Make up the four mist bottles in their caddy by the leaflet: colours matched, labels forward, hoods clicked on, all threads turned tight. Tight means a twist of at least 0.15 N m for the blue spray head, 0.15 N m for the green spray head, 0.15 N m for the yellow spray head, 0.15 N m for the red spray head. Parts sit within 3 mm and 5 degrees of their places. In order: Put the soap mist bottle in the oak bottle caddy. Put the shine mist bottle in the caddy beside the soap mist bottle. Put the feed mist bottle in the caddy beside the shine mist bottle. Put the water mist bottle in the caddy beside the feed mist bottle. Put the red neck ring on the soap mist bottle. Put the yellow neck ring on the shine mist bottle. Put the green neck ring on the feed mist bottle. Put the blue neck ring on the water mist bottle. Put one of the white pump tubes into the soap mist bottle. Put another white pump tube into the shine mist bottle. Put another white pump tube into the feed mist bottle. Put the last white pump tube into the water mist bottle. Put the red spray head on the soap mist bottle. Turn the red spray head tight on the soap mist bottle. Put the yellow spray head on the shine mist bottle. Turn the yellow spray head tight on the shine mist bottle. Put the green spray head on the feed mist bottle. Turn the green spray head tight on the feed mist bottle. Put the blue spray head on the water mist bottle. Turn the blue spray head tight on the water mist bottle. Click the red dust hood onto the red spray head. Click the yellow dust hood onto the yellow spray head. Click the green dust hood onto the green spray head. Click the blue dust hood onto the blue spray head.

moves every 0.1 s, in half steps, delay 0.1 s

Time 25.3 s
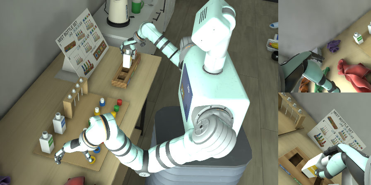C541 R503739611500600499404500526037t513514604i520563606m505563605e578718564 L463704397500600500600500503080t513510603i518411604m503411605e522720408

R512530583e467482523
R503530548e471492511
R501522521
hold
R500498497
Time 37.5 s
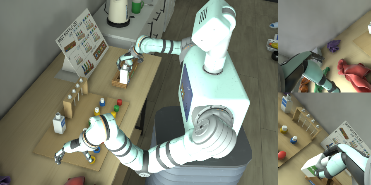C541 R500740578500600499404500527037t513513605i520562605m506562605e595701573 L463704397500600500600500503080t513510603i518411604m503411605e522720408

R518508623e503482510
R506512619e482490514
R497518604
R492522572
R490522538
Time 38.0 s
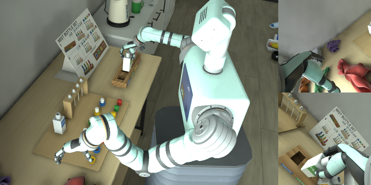C541 R501745608500600499404500527037t513513605i520562605m506562605e591699576 L463704397500600500600500503080t513510603i518411604m503411605e522720408

R495514513
hold
hold
hold
hold
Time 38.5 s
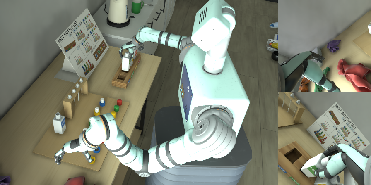C541 R500747610500600500404500527037t513513605i520562605m506562605e589700576 L463704397500600500600500503080t513510603i518411604m503411605e522720408

hold
R501496496500498500500
hold
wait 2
R500498497506502499500
R497500498508504499500
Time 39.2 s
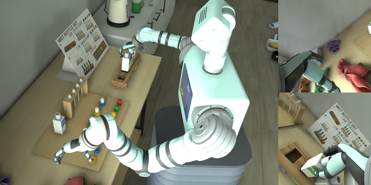C541 R500747609500600501404500526037t513513605i520562605m506562605e589700576 L463704397500600500600500503080t513510603i518411604m503411605e522720408

R500502497506502499500
R501504498
R501508498
R502512497
R502518497
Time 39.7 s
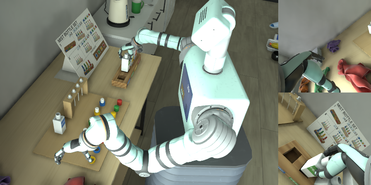C541 R499749609501600504404500528037t513513605i520562605m506562605e589702575 L463704397500600500600500503080t513510603i518411604m503411605e522720408

R501520498
R501518498
R502514497
R502510497t500518497i500492499m499492497
R503504500
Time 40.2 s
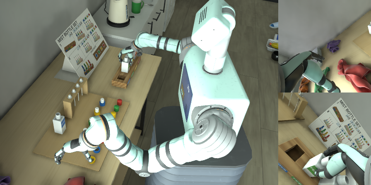C541 R499755609501600504404500528037t513513605i520562605m506562605e588704573 L463704397500600500600500503080t513510603i518411604m503411605e522720408

hold
hold
hold
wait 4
Rt501509499i499496499m500496499
R504494498t501500500i500499500m500499500
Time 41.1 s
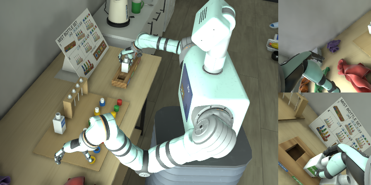C541 R499756609501600504404500528037t513513605i521562606m505563605e588704573 L463704397500600500600500503080t513510603i518411604m503411605e522720408

R504492498t500499500i500501500m500501500
R501488498t500499500i500502500m500502500
R501472498t499499500i500503500m500503500
R501452496t500498500i500503500m500503500
R497436490t500494500i500508500m500506500
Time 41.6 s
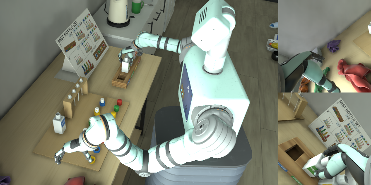C541 R499752609501600504404500528042t513510605i521565606m505565605e589701575 L463704397500600500600500503080t513510603i518411604m503411605e522720408

R490430480t500496500i500507500m500506500
R471442449t500498500i499505500e489484511
R452460419e471500508
R439470402e458506508
R437478395497498500500e447510507
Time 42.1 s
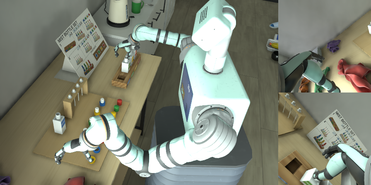C541 R491738596501600504404500528052t513507605i520572606m505571605e584698578 L463704397500600500600500503080t513510603i518411604m503411605e522720408

R434482393
R436486394
R437488392
R437488392497500500500
R434490393e407534473
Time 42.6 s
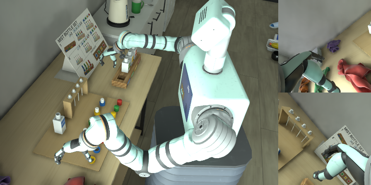C541 R473735567501600503404500527052t513507605i520572606m505572605e563702578 L463704397500600500600500503080t513510603i518411604m503411605e522720408

R434492393
R435494391
R437494392498498503500
R436496394
R436498394
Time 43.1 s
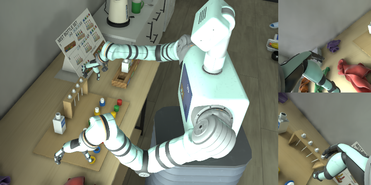C541 R454734538501600502404500527052t513507605i520572606m505572605e537710564 L462704397500600500600500503080t513510603i518411604m503411605e522720408

R437502392497500500500
R438504394
R438506394
R437508395
R441514400498498503500
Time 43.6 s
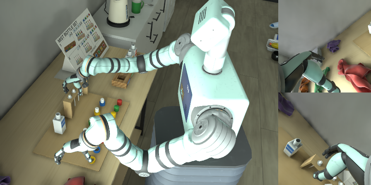C541 R436736508501600501404501527052t513507605i520572606m505572605e515711541 L462704396500600500600500503080t513510603i518411604m503411605e522720409

R448518411
R464524439
R480526467
R494516488
hold
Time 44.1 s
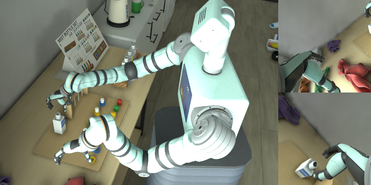C541 R425742490501600501404500526052t513507605i520572606m505572605e507709528 L462704396500600500600500503080t513510603i518411604m503411605e522720409

R503498502
R502498501
R500500500
R501516498
R503534500
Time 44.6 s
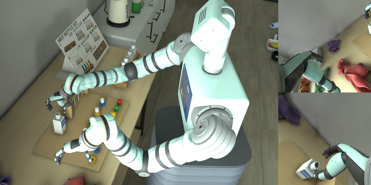C541 R425743490500600500404500526052t513507605i520572606m505572605e508710528 L463704396500600500600500503080t513510603i518411604m503411605e522720409

R503546502
R502552501500502500500
R503544500
R503532500
R503516500
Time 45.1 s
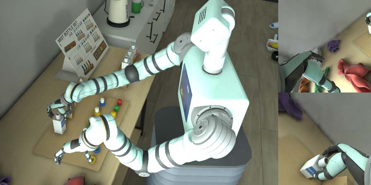C541 R425756491500600500404500527052t513507605i520572606m505572605e510712526 L463704396500600500600500503080t513510603i518411604m503411605e522720409

hold
hold
hold
Rt500505500i500496500m500495500
hold
Rt500505500m500495500
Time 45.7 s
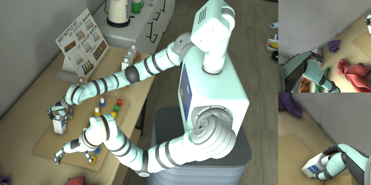C541 R425757491500600500404500527047t513510605i520569606m505568605e510712526 L463704396500600500600500503080t513510603i518411604m503411605e522720409

Rt500504500i500496500m500495500
Rt500504500i500495500m500495500
Rt500504500m500495500
Rt500499500i500495500m501500500
Rt500501500i500499500m500499500
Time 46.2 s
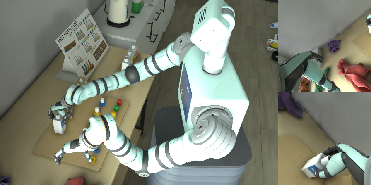C541 R425757491500600500404500527040t513512605i520564606m505564606e510712526 L463704396500600500600500503080t513510603i518411604m503411605e522720409

Rt500507499i500497499m500497499
Rt501515498i500495499m500493499
Rt501518497i499492499m500492498
Ri499492499
R506484499t501517496i499490498m499490497
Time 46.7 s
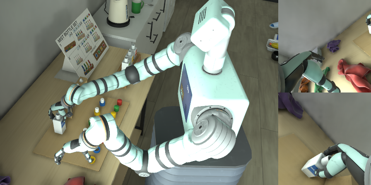C541 R425757491500600500404500527037t513514605i520564606m506564605e510712526 L463704396500600500600500503080t513510603i518411604m503411605e522720409

R514462498e500496513
R536446503
R571438510
R597440525
R608450541
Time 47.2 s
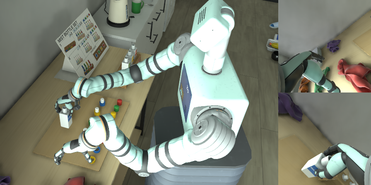C541 R439744493499600500404499527037t513513604i520563605m505563605e518717534 L462704396500600500600500503080t513510603i518411604m503411605e522720409

R608462554e572528554
R604472561e576520559
R601478569
R598484576
R592488584
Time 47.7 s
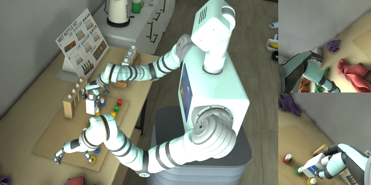C541 R467737511499600500404499527037t513513604i520563605m505563605e540723551 L463704396500600500600500503080t513510603i518411604m503411605e522720408

R587490590
R581494598
R572496602
R564500606
R558502608
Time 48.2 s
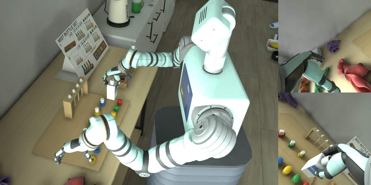C541 R487736539500600500404500527037t513513604i520563605m505563605e571712570 L463704397500600500600500502080t513510603i518411604m503411605e522720408

R549504612
R540508615
R530510617e566464506
R520512620e544474502
R511518615e523482503
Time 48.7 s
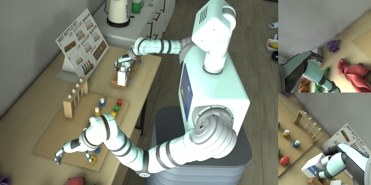C541 R496739572500600499404500527037t513513604i520563605m505563605e592700575 L463704397500600500600500503080t513510603i518411604m503411605e522720408

R500522607e501490506
R493526583
R489526550
R493520522
R496508505
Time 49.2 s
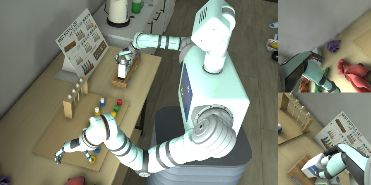C541 R495746591500600500404500527037t513513604i520563605m505563605e590699576 L462704397500600500600500502080t513510603i518411604m503411605e522720408

hold
hold
hold
R501502498500498500500
R500508500
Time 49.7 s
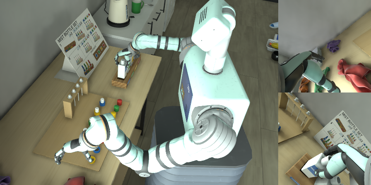C541 R495747591500600500404500527037t513513604i520563605m505563605e590700576 L463704397500600500600500503080t513510603i518411604m503411605e522720408

R500510500500498500500
R500512497t500518497i499492499m500492498
R500518497
R502522497
R502518497
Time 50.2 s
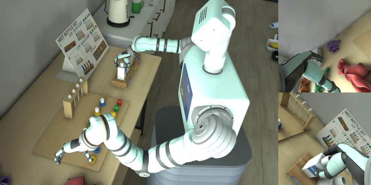C541 R494753591500600500403500526037t512513604i520563605m505563605e589702574 L463704397500600500600500503080t513510603i518411604m503411605e522720408

R503514500
R503510500
R501504498
R502500497
hold
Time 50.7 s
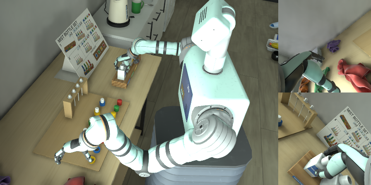C541 R494756591500600500403500526037t512514604i520563605m505563605e589704573 L463704397500600500600500503080t513510603i518411604m503411605e522720408

hold
R501496498t501513498i500493499m500493498
Rt500505500i500498500m500498500
R501494498t500499500i500501500m500501500
R501488498t500499500i500502500
R502470497t500499500i500502500m500502500
R502450497t500498500i500502500m500502500
R500436490500498500500t500495500i500506500m500506500
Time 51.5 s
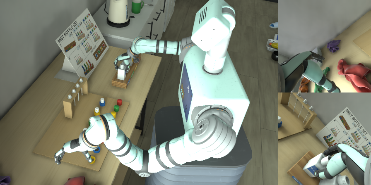C541 R494752591500600500403500526041t512511605i520565606m505565605e589701575 L463704397500600500600500503080t513510603i518411604m503411605e522720408

R497434475t500495500i500506500m500506500
R492454438500494500500t500497500e496492505
R485480402500492500500e488514496
R481498381500490500500e476526492
R480506373500488500500e469536488
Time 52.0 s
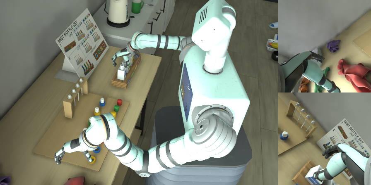C541 R492741575500600501402500521052t512507605i520571606m505571605e587700576 L463704397500600500600500503080t513510603i518411604m503411605e522720408

R478512372497488500500e461544482
R480516373497490500500e454550474
R482518374500490500500e449556465
R482522374500488500500
R480524373497488500500
